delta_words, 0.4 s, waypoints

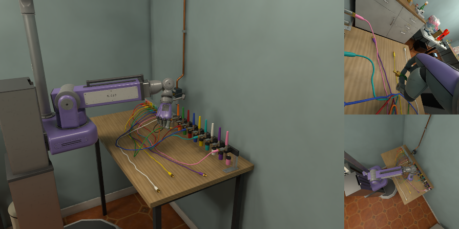R -24 587 1287, -3 100 9, -11 9 -99, 0, tips 17 38 104, 19 57 103, 7 32 70, -8 28 65, -16 31 56. Base. Camera 742, 0 36 93, 100 0 0

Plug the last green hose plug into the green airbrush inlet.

R right 3 down 23 away 116 tipaway 2 ccw 21 tipright 1t505523480i505479483m500500501r500500499l501500501 B500500500
